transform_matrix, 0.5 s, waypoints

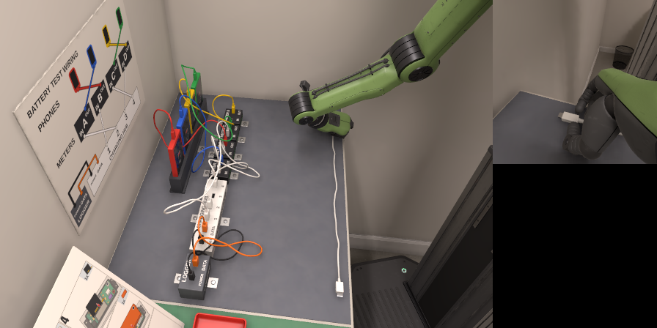R 218 -410 -3, -16 -49 -86, -95 30 0, 8, tips 18 30 106, 18 64 108, 6 43 74, -10 40 66. Base. Camera 655 454 824, -13 -67 -73, -98 19 0
matrix: -0.255 -0.954 -0.156 0.218 -0.820 0.299 -0.488 -0.410 0.513 0.003 -0.859 -0.003; gripper: 0.008; thumb: 0.018 0.030 0.106; index: 0.018 0.064 0.108; middle: 0.006 0.043 0.074; ring: -0.010 0.040 0.066
base: 0.000 0.000 0.000

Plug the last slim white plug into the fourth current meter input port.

matrix: -0.255 -0.954 -0.156 0.218 -0.820 0.299 -0.489 -0.411 0.513 0.003 -0.858 -0.004; gripper: 0.000; thumb: 0.018 0.037 0.104; index: 0.019 0.055 0.105; middle: 0.006 0.043 0.072; ring: -0.010 0.040 0.064
